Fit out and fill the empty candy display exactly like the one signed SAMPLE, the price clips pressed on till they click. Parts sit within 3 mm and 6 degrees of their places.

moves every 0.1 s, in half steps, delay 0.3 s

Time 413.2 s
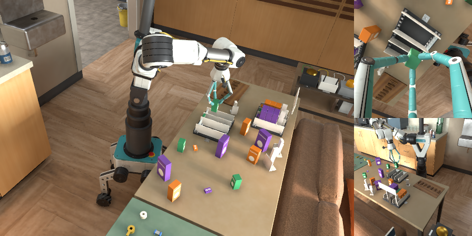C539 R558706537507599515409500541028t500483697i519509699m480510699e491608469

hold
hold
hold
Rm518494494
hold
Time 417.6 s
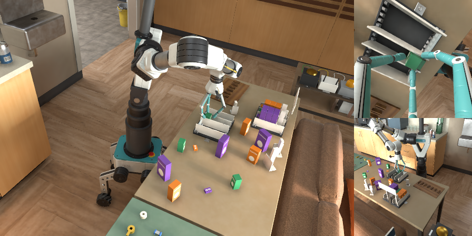C539 R555729543499600500410499543044t500473699i525514700m475514699e517611477

R499460494500504500500t500498500i502501500m499501500
R505430469500526500500
R511412441498550500500i501501500
R519420400498576500500e399516443
R522442368498594500500e396534435
R527468345498606500500
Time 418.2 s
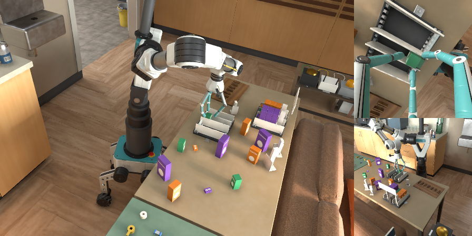C539 R556725541499600500411499546047t500470699i526515700m474515699e513610476

R528486335498614500500
R530494333498620500500
R530498333498624500500
R531498331496626498500e449534472
R529498331496628500500
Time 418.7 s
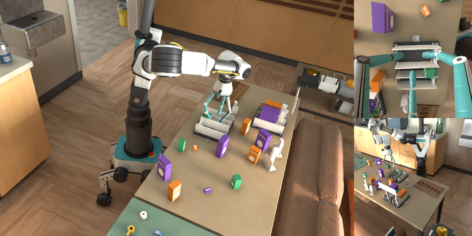C539 R561714514499600501459499591048t500470699i526515700m474515699e491617463

R529498331496626500500
R529498331498624500500
R529500331498620500500
R530504333496614498500
R526522343496606498500
